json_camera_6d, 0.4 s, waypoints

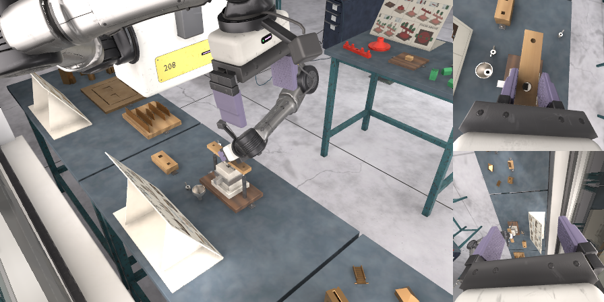R 45 -74 522, 19 78 60, -71 53 -47, 94. L 3 7 1370, -43 19 88, 78 -42 47, 36. Base. Camera 1016, -6 -79 -61
{"right": {"position": [0.045, -0.074, 0.522], "rotation": [0.681, 0.332, -0.652, -0.707, 0.531, -0.467], "gripper": 0.094}, "left": {"position": [0.003, 0.007, 1.370], "rotation": [-0.462, -0.886, -0.036, 0.776, -0.424, 0.467], "gripper": 0.036}, "base": [0.000, 0.000, 0.000]}

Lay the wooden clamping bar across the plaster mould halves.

{"right": {"position": [0.045, -0.074, 0.522], "rotation": [0.681, 0.332, -0.652, -0.707, 0.532, -0.467], "gripper": 0.094}, "left": {"position": [0.002, 0.009, 1.374], "rotation": [-0.451, -0.892, -0.030, 0.782, -0.411, 0.469], "gripper": 0.023}, "base": [0.000, 0.000, 0.000]}
